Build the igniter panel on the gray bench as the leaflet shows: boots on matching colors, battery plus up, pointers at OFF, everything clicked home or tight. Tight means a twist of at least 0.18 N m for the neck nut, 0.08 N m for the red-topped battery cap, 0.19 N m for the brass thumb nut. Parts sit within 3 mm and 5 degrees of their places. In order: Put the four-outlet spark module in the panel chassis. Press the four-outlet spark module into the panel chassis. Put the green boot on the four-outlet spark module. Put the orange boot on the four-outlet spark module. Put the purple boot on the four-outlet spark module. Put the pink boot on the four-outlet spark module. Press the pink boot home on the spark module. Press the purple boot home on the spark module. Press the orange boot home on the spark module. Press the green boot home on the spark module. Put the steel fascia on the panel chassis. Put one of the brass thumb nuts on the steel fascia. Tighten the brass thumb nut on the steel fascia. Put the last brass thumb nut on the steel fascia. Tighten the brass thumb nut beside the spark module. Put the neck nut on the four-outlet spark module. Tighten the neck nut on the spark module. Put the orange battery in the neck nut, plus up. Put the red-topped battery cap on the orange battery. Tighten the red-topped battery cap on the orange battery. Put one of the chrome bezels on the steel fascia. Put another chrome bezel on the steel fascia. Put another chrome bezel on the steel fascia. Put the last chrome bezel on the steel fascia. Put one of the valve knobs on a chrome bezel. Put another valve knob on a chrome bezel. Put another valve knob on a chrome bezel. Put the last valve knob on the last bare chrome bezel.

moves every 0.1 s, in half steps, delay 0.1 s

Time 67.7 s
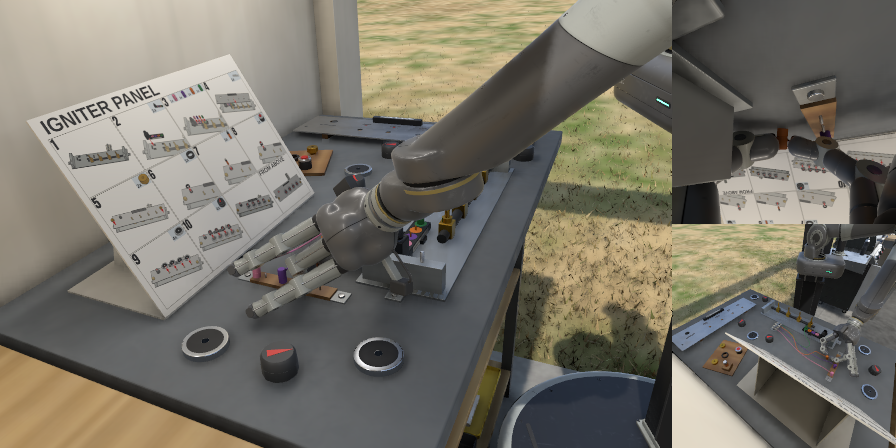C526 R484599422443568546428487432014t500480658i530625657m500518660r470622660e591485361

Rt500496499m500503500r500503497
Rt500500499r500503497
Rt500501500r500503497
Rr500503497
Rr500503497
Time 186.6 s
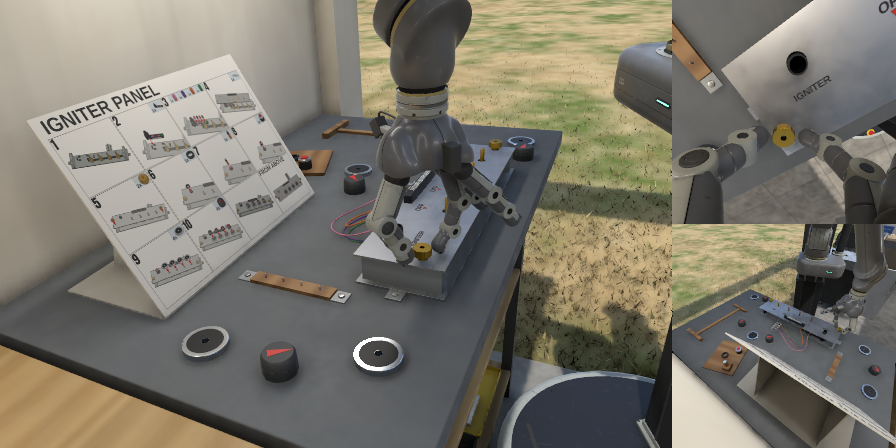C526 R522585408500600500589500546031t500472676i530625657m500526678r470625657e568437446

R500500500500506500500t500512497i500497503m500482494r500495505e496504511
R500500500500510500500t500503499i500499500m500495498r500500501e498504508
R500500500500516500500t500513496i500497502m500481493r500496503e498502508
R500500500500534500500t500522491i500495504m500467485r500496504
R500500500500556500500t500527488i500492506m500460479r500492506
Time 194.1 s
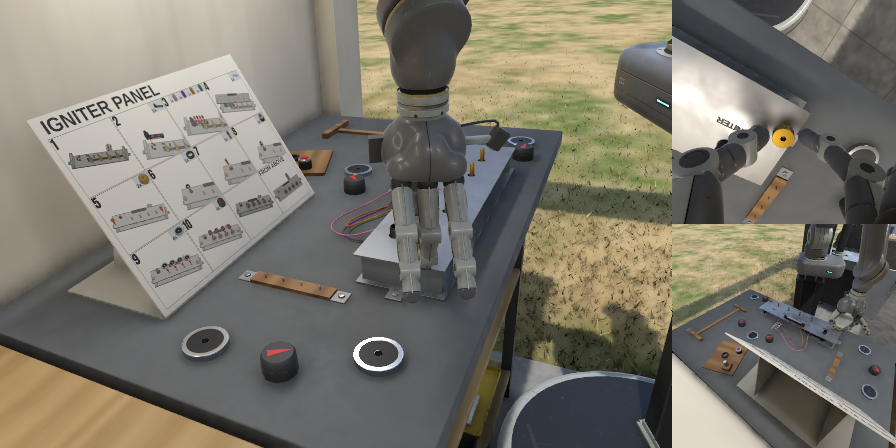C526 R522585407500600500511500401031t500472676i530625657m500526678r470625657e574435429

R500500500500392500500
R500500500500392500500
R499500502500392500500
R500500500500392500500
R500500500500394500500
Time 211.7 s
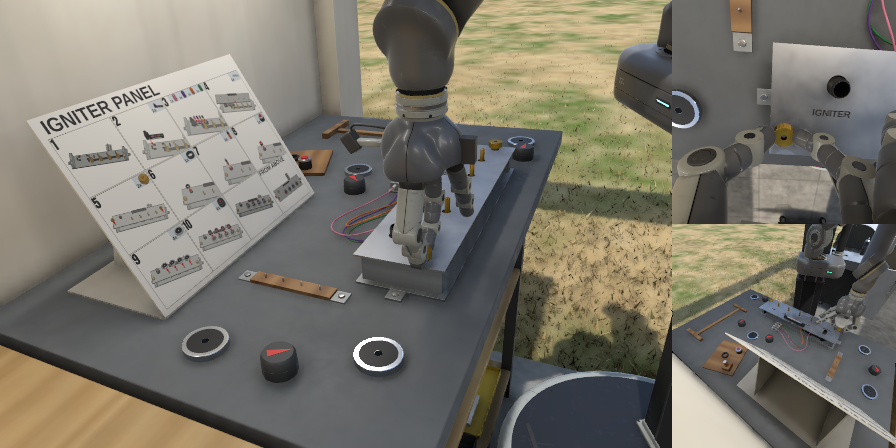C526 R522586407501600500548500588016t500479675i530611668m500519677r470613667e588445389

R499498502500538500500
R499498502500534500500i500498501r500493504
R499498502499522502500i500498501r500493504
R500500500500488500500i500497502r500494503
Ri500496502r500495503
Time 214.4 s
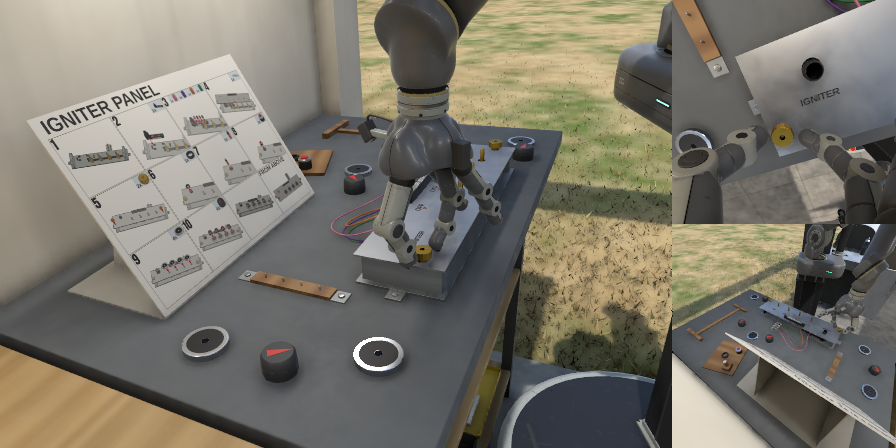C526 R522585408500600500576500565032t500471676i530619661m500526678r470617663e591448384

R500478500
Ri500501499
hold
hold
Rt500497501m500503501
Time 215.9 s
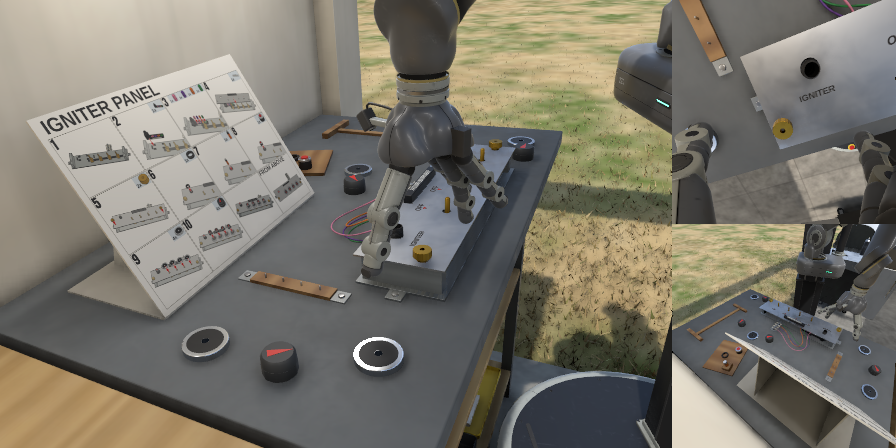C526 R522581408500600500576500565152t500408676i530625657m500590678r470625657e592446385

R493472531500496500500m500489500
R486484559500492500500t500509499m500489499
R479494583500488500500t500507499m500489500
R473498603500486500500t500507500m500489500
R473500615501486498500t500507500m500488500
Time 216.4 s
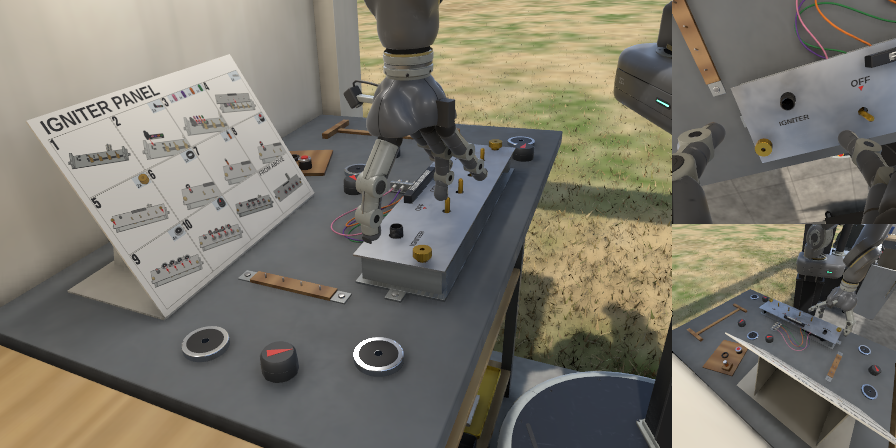C526 R519576423500600500570500571124t500423676i530625657m500570678r470625657e589443392

R472500619501484498500t500507500m500488500
R473500617502484501500t500508500m500488500
R473498617502484501500t500508499m500488500
R473500615502484501500t500508499m500488499
R473500617502484501500t500509499m500488494
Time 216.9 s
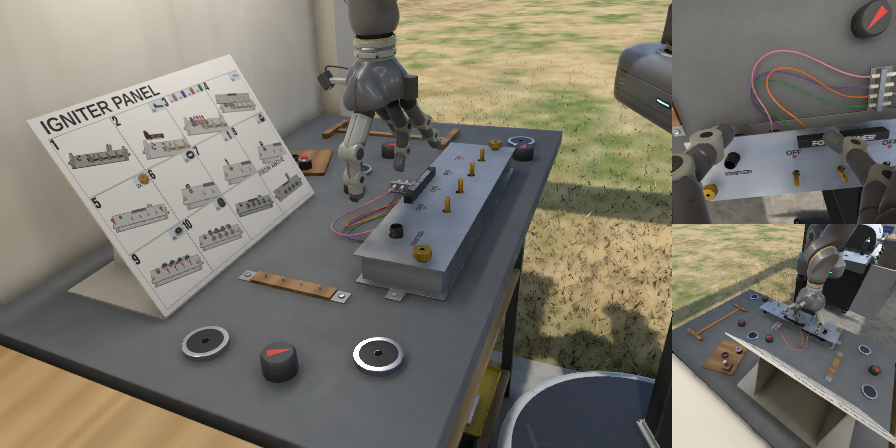C526 R511576455501600501558499581096t500434676i530625657m500553678r470625657e573443409

R473500617502486501500t500509500m500488489
R473498617502486501500t500510500m500487483
R473500615500484500500t500510500m500489487
R473500617502484501500t500510499m500491493
R473500617502484501500t500512492m500497498
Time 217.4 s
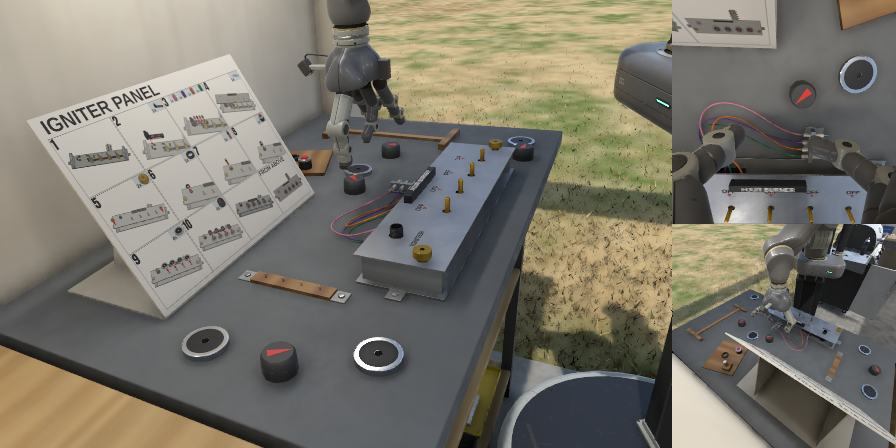C526 R504577488501600501545498589063t500446676i530625657m500533661r470625657e559448428

R473498615502484501500t500512488m500497500e464534570
R471500617502484501500t500513484m500498500e465538573
R471500617502484501500t500512488e470538579
R467502615501486502500t500509494e475542582
R460504609501486502500t500500504i500497502m500492497r500499501e477550583
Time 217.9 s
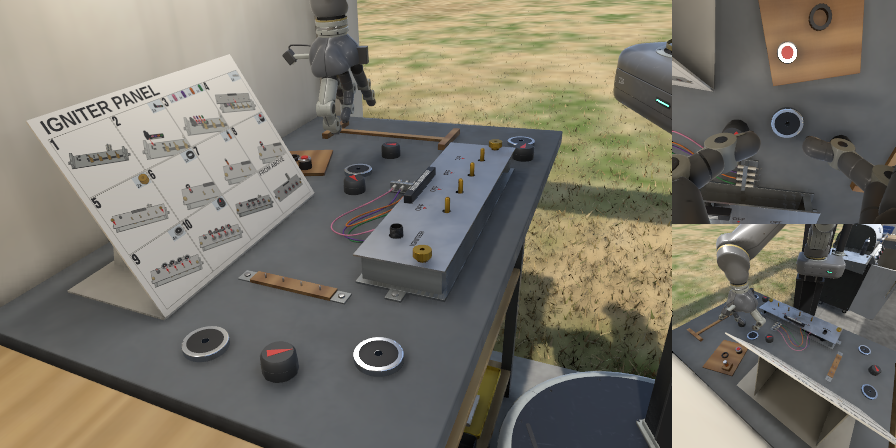C526 R496577521502600503530497595040t500466659i530625657m500529660r470625657e549457449

R451506592502488501500t500494505i500500501m500499500r500500499e477558575
R443510568502490501500t500499499m500501500e477562560
R436518539501494502500t500502496
R428526511r500503497
R432538496
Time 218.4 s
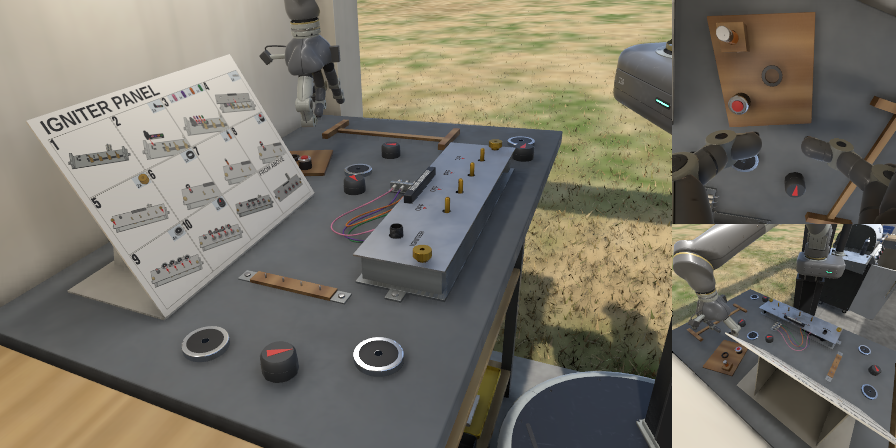C526 R481580540501600503521497598038t500466659i530624657m500528660r470620661e543474469

R446554492t500503500r500503497
R466556494
R485548495t500502500
R495530496r500503497
R497512497r500503497
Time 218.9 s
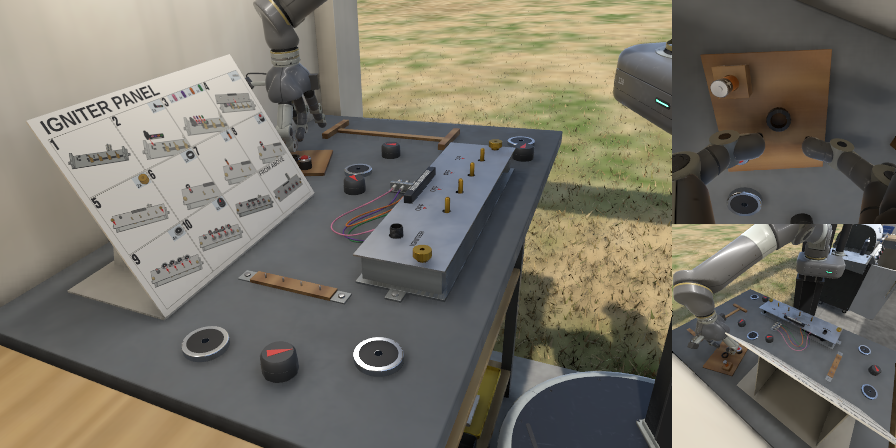C526 R471593539501600503521497598036t500469658i530624657m500528660r470618663e538490474

Rr500503497
Rr500504497
hold
hold
R510498501500518500500r500505496
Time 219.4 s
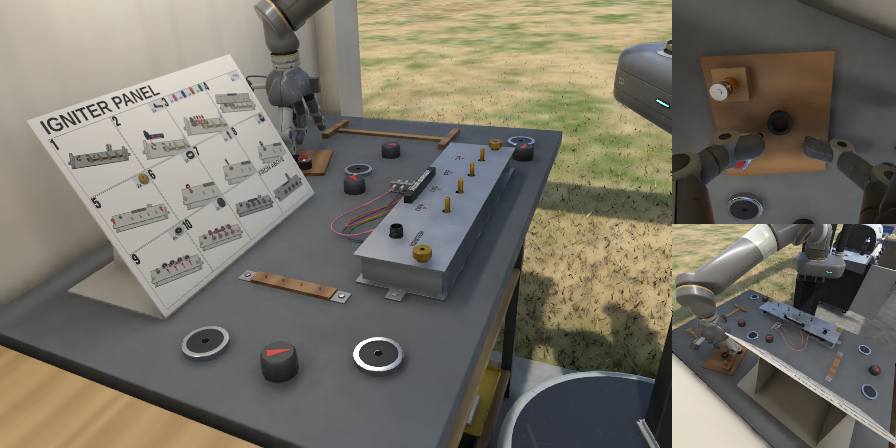C526 R471594539501600503522497598036t500469658i530624657m500528660r470619662e538491474

R522494503498540499500r500505496
R537494503498566499500r500504496
R545498503500586500500
R547500504500596500500r500503497
R543500505500596500500r500503497
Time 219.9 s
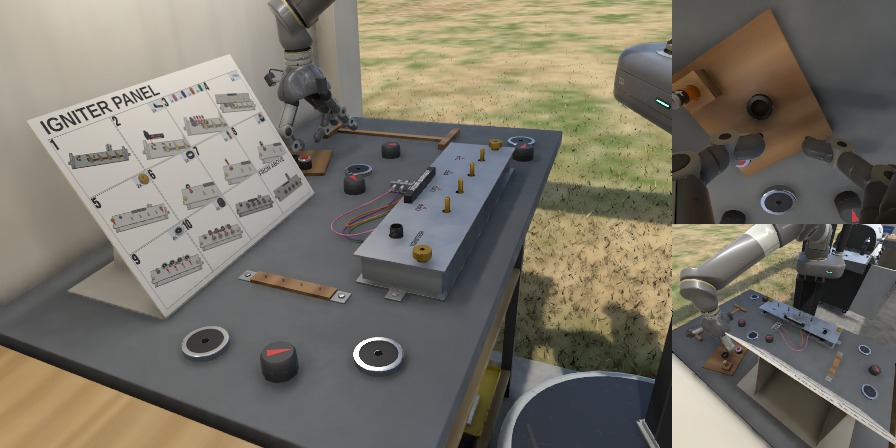C526 R479593540502600502571497570036t500469658i530624657m500528660r470621660e538488470

R526500504500586500500e492510477
R508500500501574498500e491522483
R482502497499558498500e492534500
R461500497499544498500r500503497
R445500496501532498500
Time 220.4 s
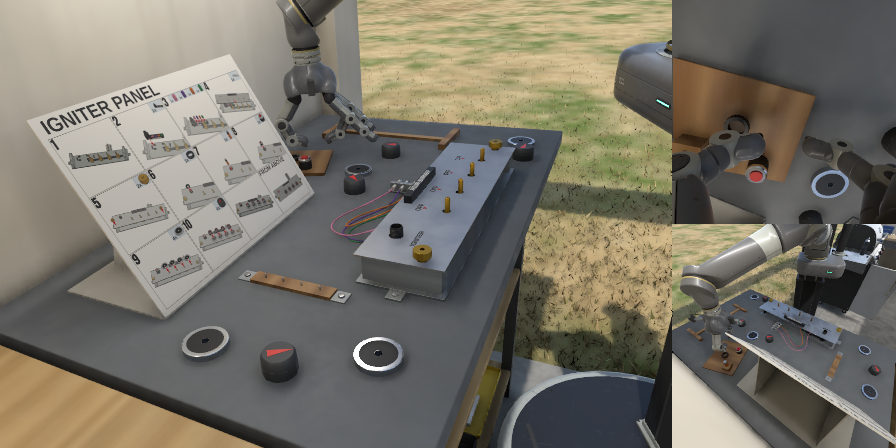C526 R481593540503600500600497505036t500469658i530624657m500528660r470621661e536491465

R437502493502524501500
R452508494500514500500r500503497
R473512498500506500500
R487508500499502502500r500503497
R496502499r500503497
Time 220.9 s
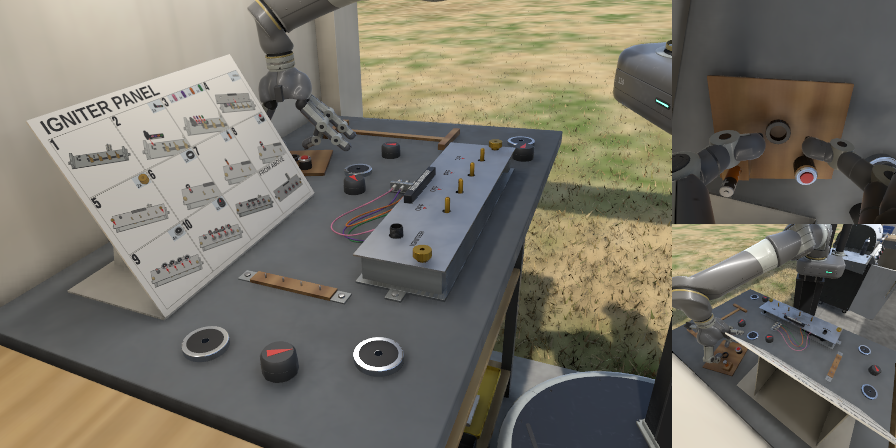C526 R469595539504600500599496488036t500469658i530624657m500528660r470619662e536503472

R500500500r500503497
Rr500503497
hold
R500506500r500505496
R498514499
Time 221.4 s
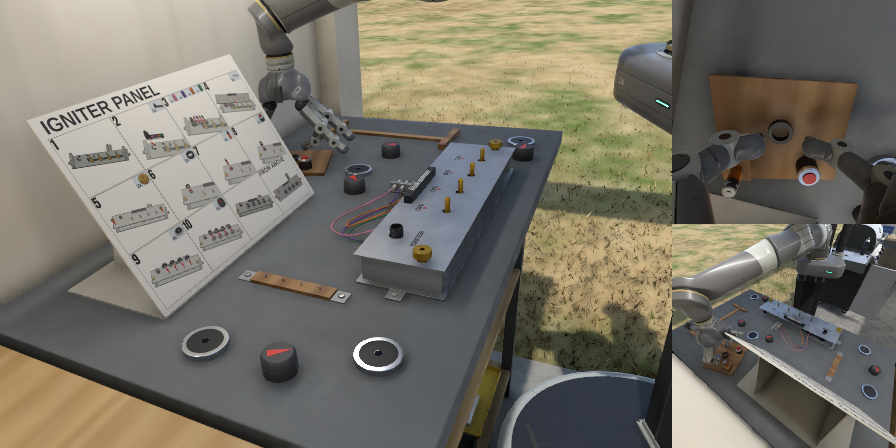C526 R469595539503600499599496489036t500469658i530624657m500528660r470616665e536503472

R500522500
R500524500r500505496
R500520500r500505496
R500512500
hold
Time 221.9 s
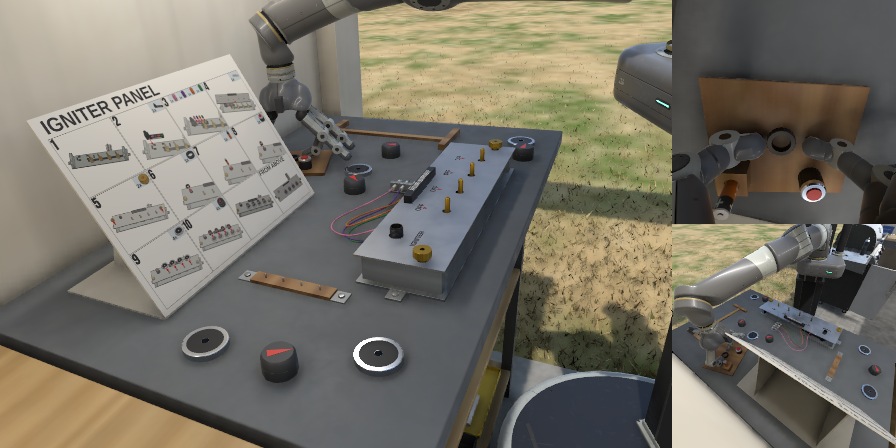C526 R469600539504600499599496489035t500470657i530624657m500528660r470623659e536506473

hold
Rt500504501m500496501
R500504500
Rt500504500m500495500
Rt500504500m500495499
R502504499m500495500
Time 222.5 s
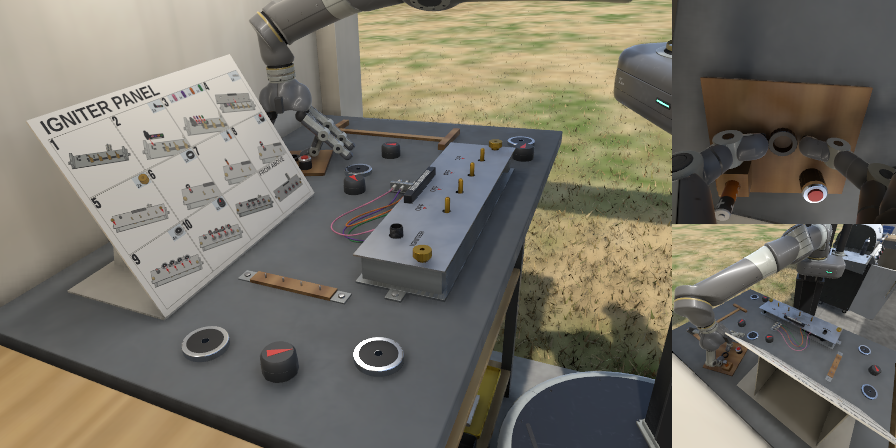C526 R469600539503600500599497489029t500472658i530624657m500525660r470625657e536506473

Rm500495500
Rt500499500i500499501m500498499r500499501
Ri500494505m500498498r500495504
Ri500493506r500493506
Rt500502500i500492506m500497499r500493506
Ri500493506r500493506
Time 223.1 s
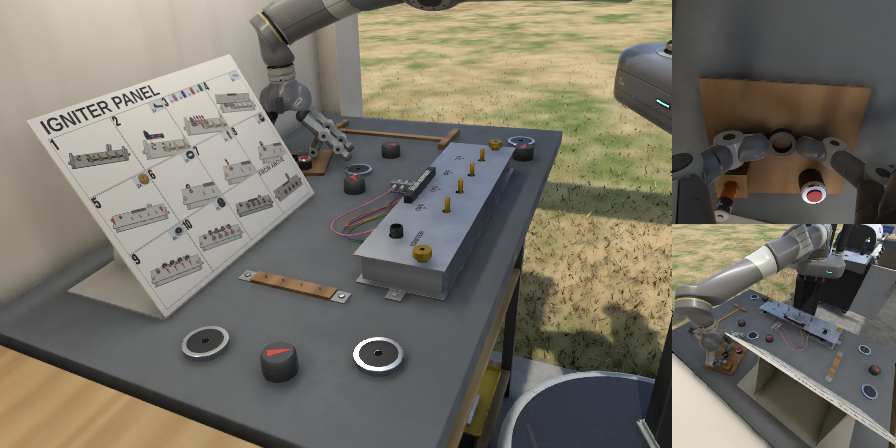C526 R469601539503600500599497489025t500473657i530620661m500521660r470621660e536506473

Ri500493505r500495504
Rr500498501
Rt500501500i500498501r500501499
Ri500499501r500499500
Rr500497502
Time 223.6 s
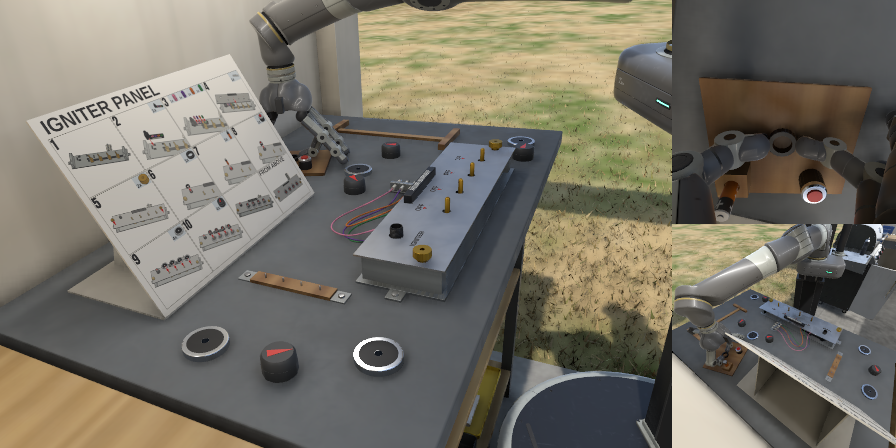C526 R469601539503600500599497489024t500474657i530611667m500521660r470615665e536506473

R501502498
R501498498i500499500r500497502
R501492498
R501484498
R505466497500498500500
R512454495500492500500
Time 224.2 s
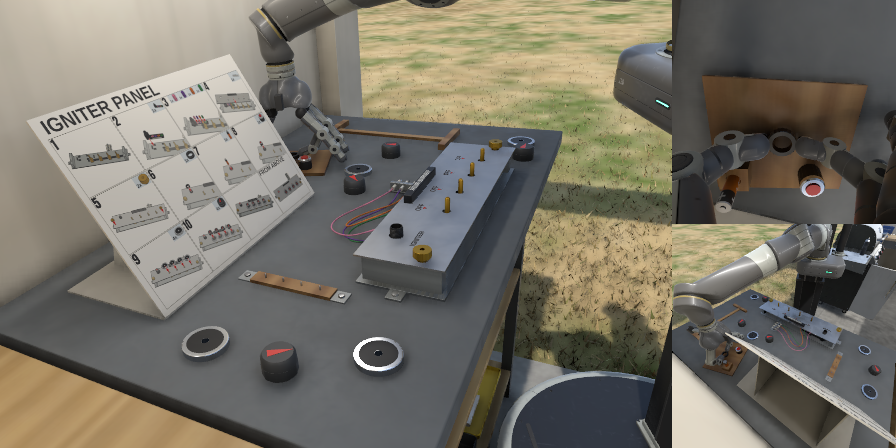C526 R469598538503600499599497489024t500473657i530610668m500521660r470611668e536505473

R531454487500478500500
R550462473500466500500
R567470464500454500500
R580476458498444499500e515414436
R579482447499432498500
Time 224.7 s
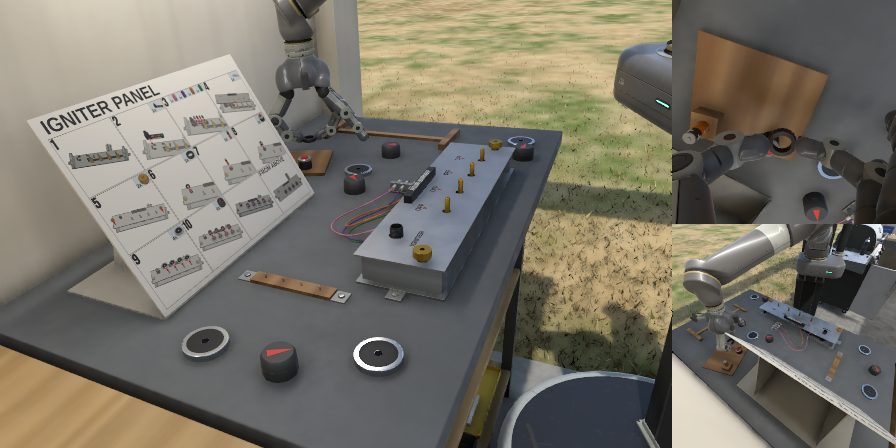C526 R482587532502600500598498520024t500473657i530610668m500521660r470611668e536487460

R572484436499420498500
R561486424497410497500
R550490419497404497500
R536494415499400498500
R529496413498400499500
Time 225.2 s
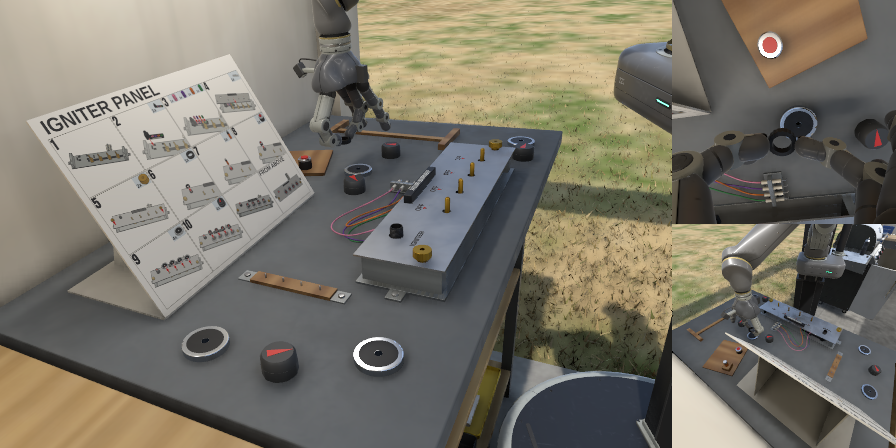C526 R499584513502600500552499586024t500473657i530610667m500521660r470611668e546462447

R523498411498400499500
R520500414499402498500
R516500413497402497500
R514498412496402499500
R516498413498402499500
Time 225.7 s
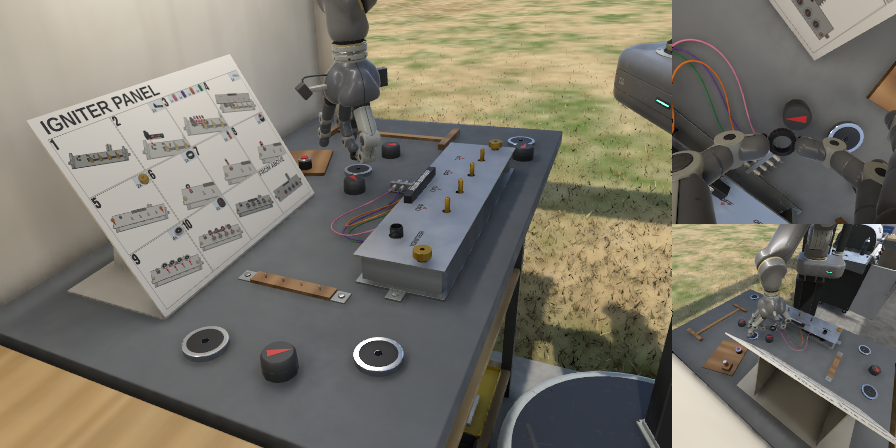C526 R504584488501600501458500591024t500473657i530610667m500521660r470611668e557447443

R516500413498402499500
R514500412499402498500
R516500413499402498500
R516500413498402499500
R516500413498402499500
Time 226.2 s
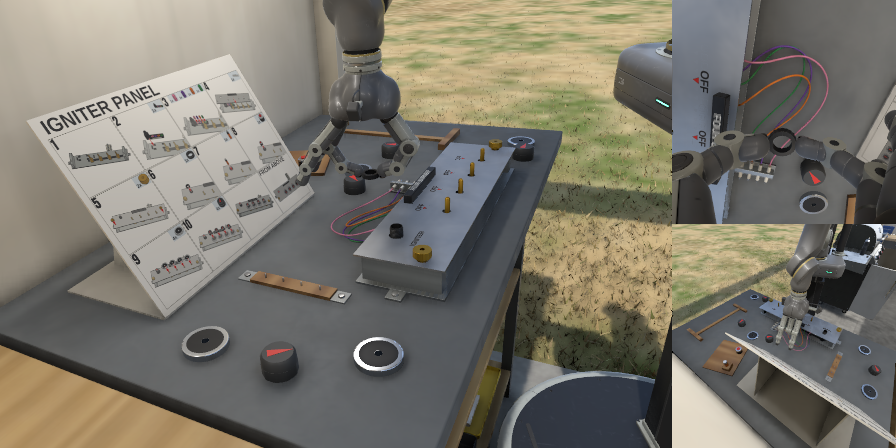C526 R508584464501600501401501517024t500473657i530610667m500521660r470611668e566439442

R516500415498404499500
R516500413498402499500
R516498415498402499500e512492487
R518500415501404498500e509494484
R513500422501414498500e505496491
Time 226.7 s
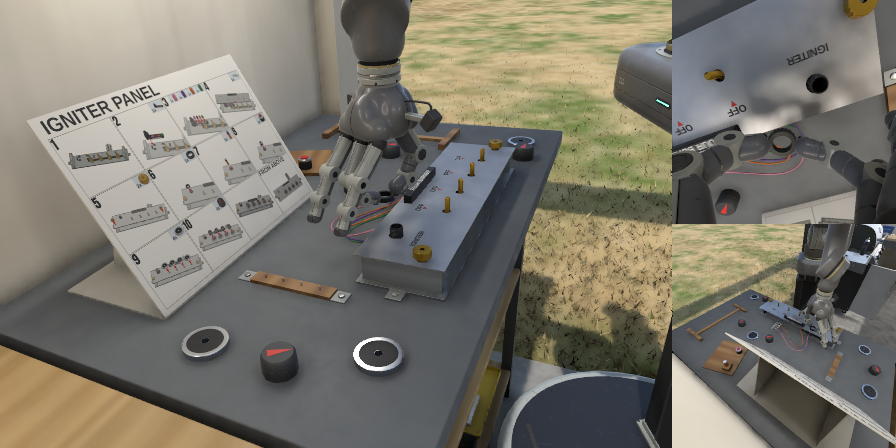C526 R513583440500600501430501429024t500473657i530610667m500521660r470611668e571435440

R511500436498428499500e504498495
R508502452498446499500e501500496
R506504466498462499500
R504506480500480500500
R502506494500494500500
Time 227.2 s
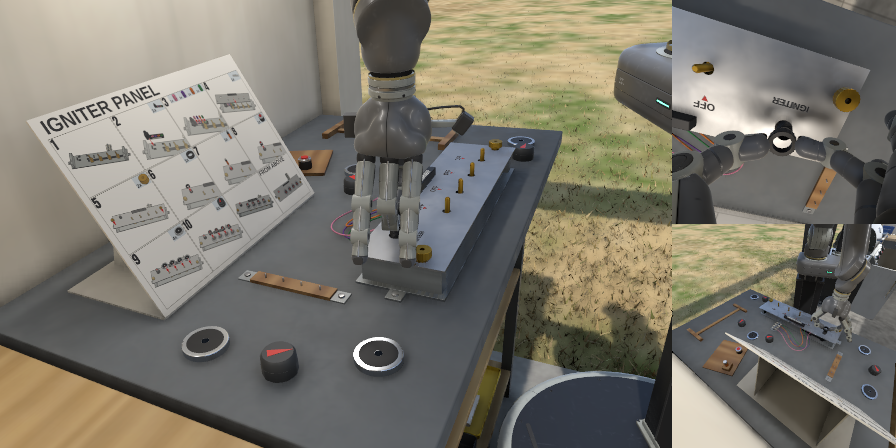C526 R515584425500600501478501402024t500473657i530610667m500521660r470611668e571435438

hold
hold
hold
R500504500
R499508502499500502500
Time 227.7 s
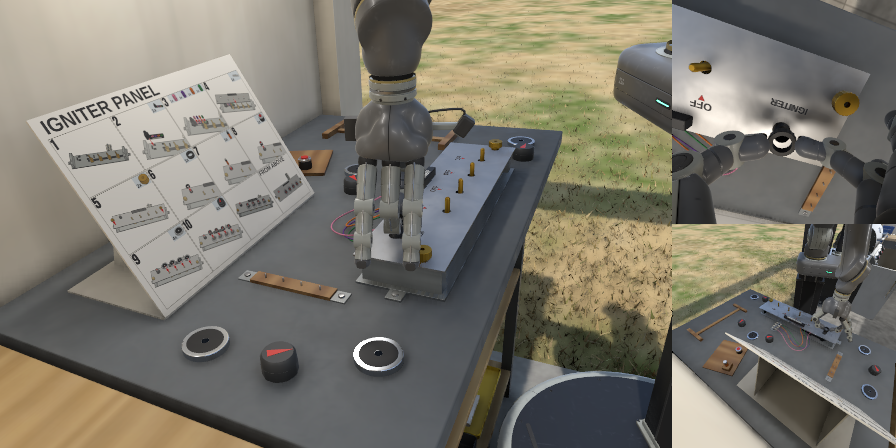C526 R515585425500600501479501402024t500473657i530610667m500521660r470611668e571435438

R501510502
R501510502
R499510502
R498510499
R500508500t500502500m500497499
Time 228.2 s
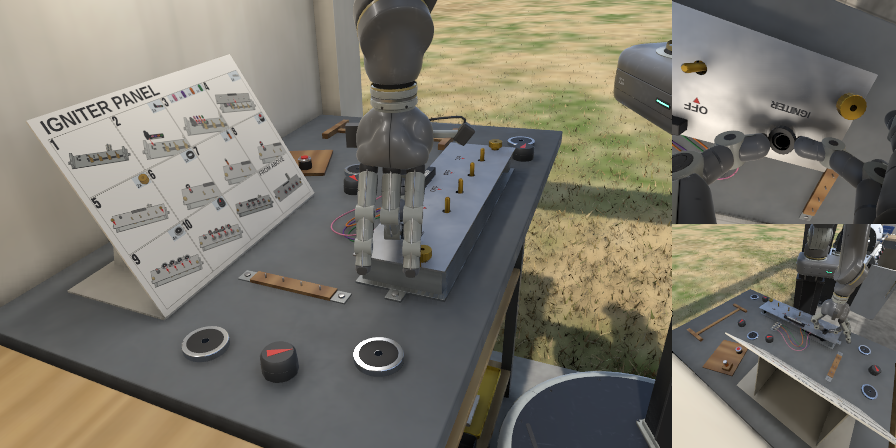C526 R515588425499600501479501402023t500474657i530610667m500520659r470611668e569436438

R502508501
R502508501
hold
hold
R499504502498510499500
